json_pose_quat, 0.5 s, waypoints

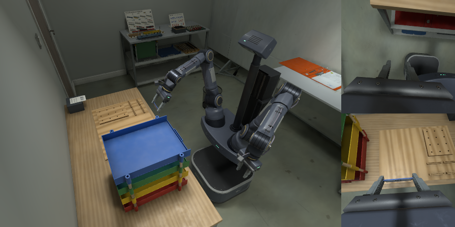R 529 -199 205, 56 -3 -83, -1 -100 3, 79. L 301 381 105, 14 0 -99, 0 -100 0, 40. Base. Camera 881 719 977, -34 -68 -65, -90 44 0
{"right": {"position": [0.529, -0.199, 0.205], "rotation": [0.017, 0.956, 0.002, 0.291], "gripper": 0.079}, "left": {"position": [0.301, 0.381, 0.105], "rotation": [0.000, -0.997, 0.002, -0.072], "gripper": 0.040}, "base": [0.000, 0.000, 0.000]}

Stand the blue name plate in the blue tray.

{"right": {"position": [0.516, -0.017, 0.274], "rotation": [0.027, 0.958, 0.003, 0.287], "gripper": 0.069}, "left": {"position": [0.301, 0.381, 0.104], "rotation": [-0.001, -0.997, 0.002, -0.072]}}
